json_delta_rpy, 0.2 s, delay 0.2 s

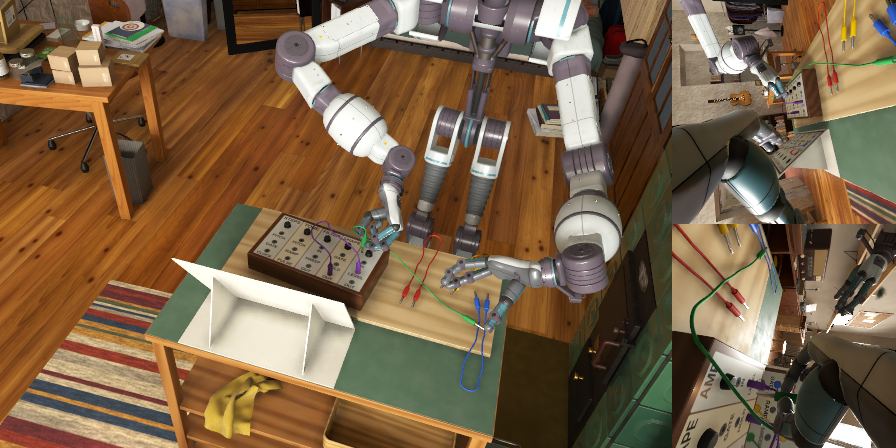R 736 -128 957, 68 -53 -51, 62 79 1, 0, tips 24 42 133, 28 69 136, 9 56 78. L 926 191 1061, 66 -53 -53, 63 78 1, 119, tips 21 14 152, 30 -130 154, 6 -130 154. Base. Camera 1870 211 2044, -71 -26 -66, -38 92 4

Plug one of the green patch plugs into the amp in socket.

{"right": {"position": {"x": 0.4, "y": -0.7, "z": -0.4}}}
